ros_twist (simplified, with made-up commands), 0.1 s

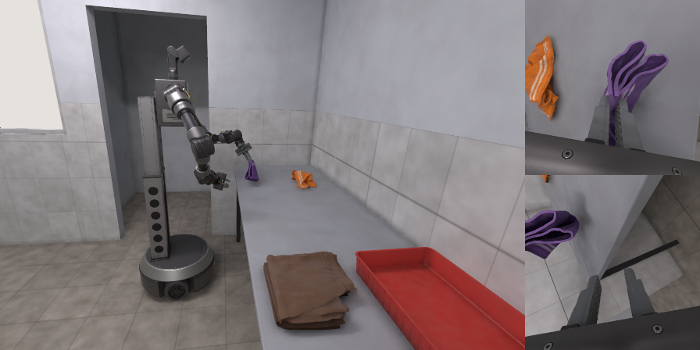R 370 -190 55, 59 66 -46, -31 -34 -89, 30. L 551 -57 180, 49 -21 -85, -78 34 -53, 9. Base. Camera 186 -1798 638, 25 92 -30, 97 -24 4

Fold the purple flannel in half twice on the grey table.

right_twist: {linear: {x: 0.000, y: 0.000, z: 0.000}, angular: {x: 0.00, y: 0.00, z: 0.00}}
right_gripper: {position: 0.030}
left_twist: {linear: {x: 0.000, y: 0.000, z: 0.000}, angular: {x: 0.00, y: 0.00, z: 0.00}}
left_gripper: {position: 0.004}
cmd_vel: {linear: {x: 0.000, y: 0.000}, angular: {z: 0.00}}
